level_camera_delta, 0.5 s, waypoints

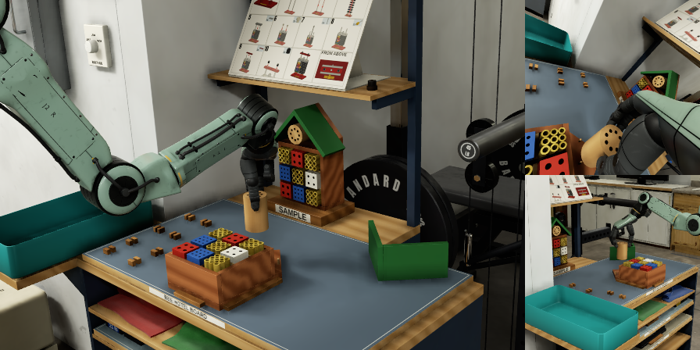R -51 583 1577, 1 100 1, 0 -1 100, 49, tips 20 20 149, 31 88 150, 8 88 150, -13 51 67. Base. Camera 1473, -2 32 95, 100 6 0

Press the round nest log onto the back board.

R503501495499498501485t501519497i499491498m500490497r500499501 B500500500
